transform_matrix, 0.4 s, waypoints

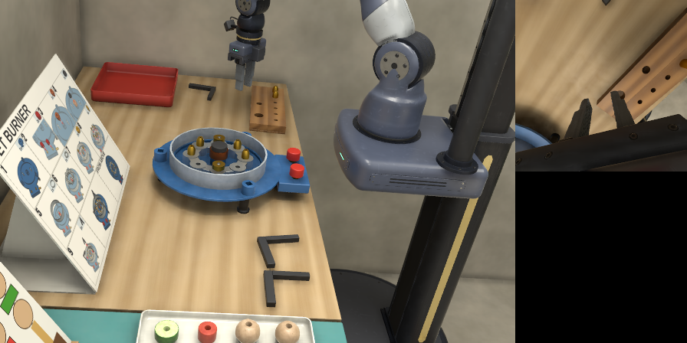R 398 -241 115, 0 0 -100, -58 -81 0, 32. Base. Camera 486 1201 701, -9 -86 -51, -99 4 11
matrix: 0.815 -0.580 0.004 0.398 -0.580 -0.815 0.003 -0.241 0.001 -0.005 -1.000 0.115; gripper: 0.032
base: 0.000 0.000 0.000

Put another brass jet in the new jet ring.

matrix: 0.541 -0.841 0.001 0.298 -0.841 -0.541 -0.002 -0.375 0.002 0.000 -1.000 0.096
